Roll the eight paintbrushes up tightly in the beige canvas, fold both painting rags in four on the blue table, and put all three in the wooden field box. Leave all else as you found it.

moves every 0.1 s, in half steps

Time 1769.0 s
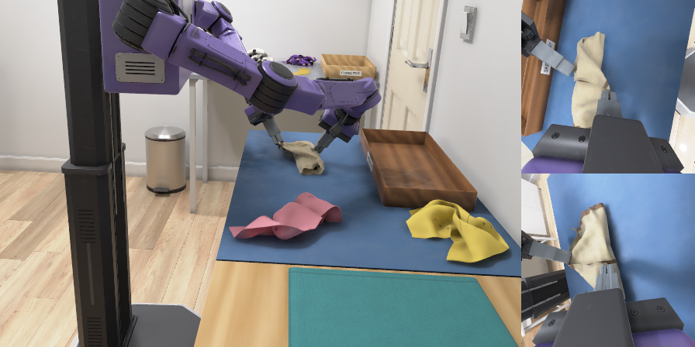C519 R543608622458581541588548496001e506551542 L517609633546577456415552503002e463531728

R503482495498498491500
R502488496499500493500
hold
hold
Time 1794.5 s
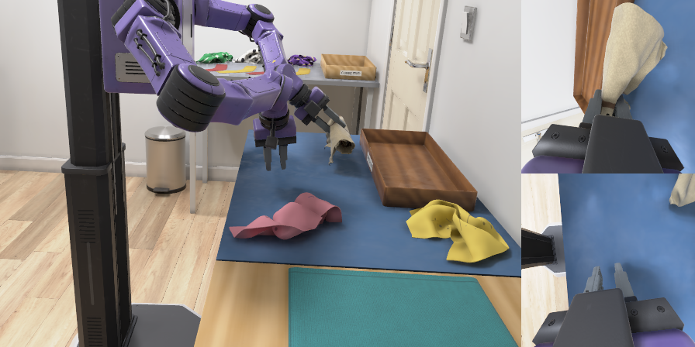C519 R512605571508593537599488508025e472544476 L558596627578562497438578501025e497531704

L514512501
L503516500
L492518499
L484518500
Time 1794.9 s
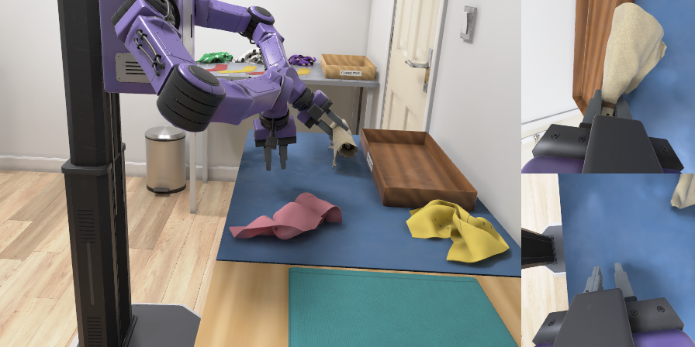C519 R512605571508593537599488509025e472544476 L560599627579562497438579501025e497532703

L480516501
L477514501
L477514501
L477512501
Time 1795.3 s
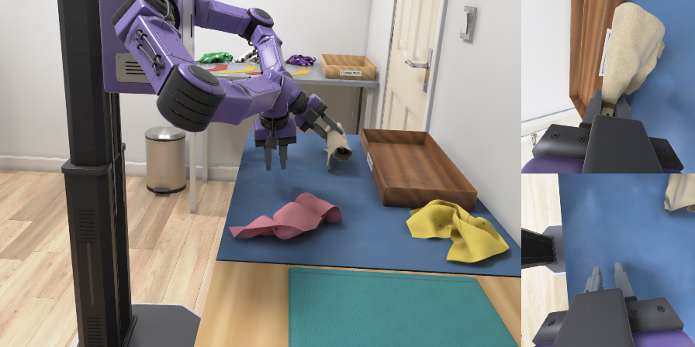C519 R512605571508593537599488509025e472544476 L557602627579562497438579501025e496534704

L477512501
L474510501
L474510501
L474510501
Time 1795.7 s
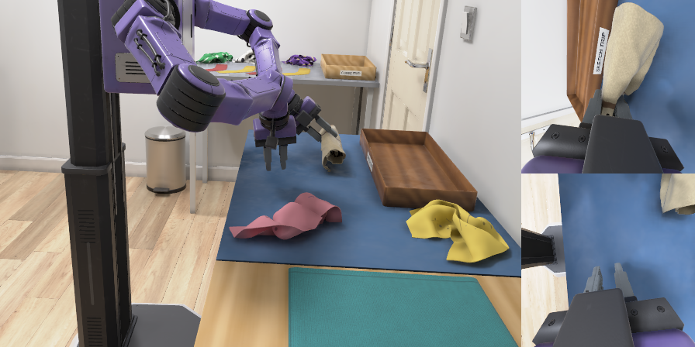C519 R512605571508593537599488509025e472544476 L553604627579562497438579501025e496535704

L476510503
L476510503
L474510501500500503500
L474510501
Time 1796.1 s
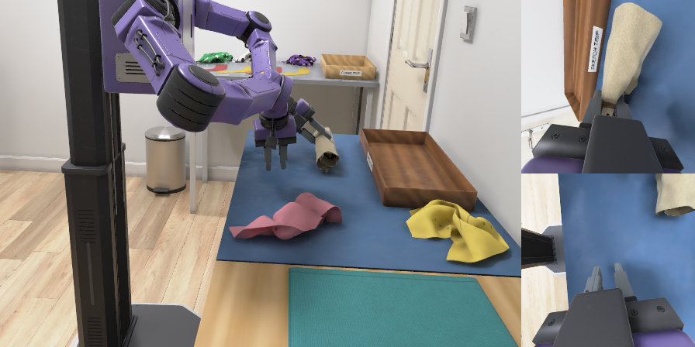C519 R512605571508593537599488509025e472544476 L549605627578562497438578501025e495536705

L474510501501500504500
L474512501
L474510501500500503500e491512505
L474510501500500503500
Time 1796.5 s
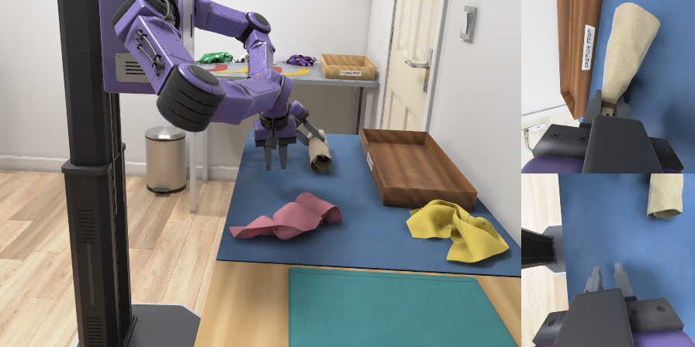C519 R512605571508593537599488509025e472544476 L545607627577564497436577501025e494538705

L476510503501500504500
L476510503501500504500
L477508501
L482508500500500503500
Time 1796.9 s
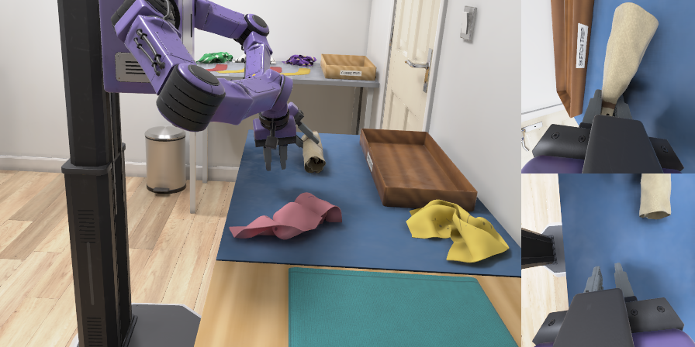C519 R512605571508593537599488509025e472544476 L540609628576565497435576501025e493539706

L484506500500500503500
L487506501
L489504502
hold
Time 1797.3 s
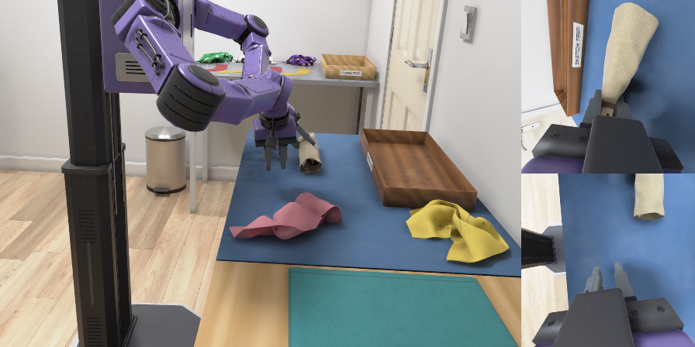C519 R512605571508593537599488509025e472544476 L538610628575566497434575501025e493539706

L494500500
hold
hold
hold
